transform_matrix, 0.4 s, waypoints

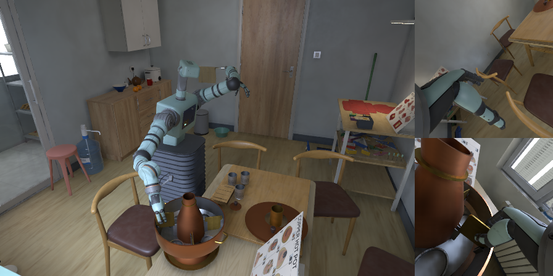R 389 -784 928, 16 9 -98, 52 -85 1, 0, tips 14 32 104, 18 42 105, 4 43 104. L 349 445 1128, 0 0 -100, -100 9 0, 81, tips 13 10 103, 18 -89 104, 3 -90 105. Base. Camera 876 -1447 1658, -36 83 -42, 92 39 -1
right matrix: 0.838 0.523 0.156 0.389 0.516 -0.852 0.087 -0.784 0.179 0.008 -0.984 0.928; gripper: 0.000; thumb: 0.014 0.032 0.104; index: 0.018 0.042 0.105; middle: 0.004 0.043 0.104
left matrix: -0.087 -0.996 0.002 0.349 -0.996 0.087 0.004 0.445 -0.004 -0.001 -1.000 1.128; gripper: 0.081; thumb: 0.013 0.010 0.103; index: 0.018 -0.089 0.104; middle: 0.003 -0.090 0.105
base: 0.000 0.000 0.000

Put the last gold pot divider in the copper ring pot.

right matrix: 0.838 0.523 0.156 0.389 0.516 -0.852 0.087 -0.784 0.178 0.008 -0.984 0.917; thumb: 0.013 0.046 0.099; index: 0.017 0.037 0.103; middle: 0.004 0.039 0.102
left matrix: -0.088 -0.996 -0.004 0.349 -0.996 0.088 -0.002 0.445 0.002 0.004 -1.000 1.128
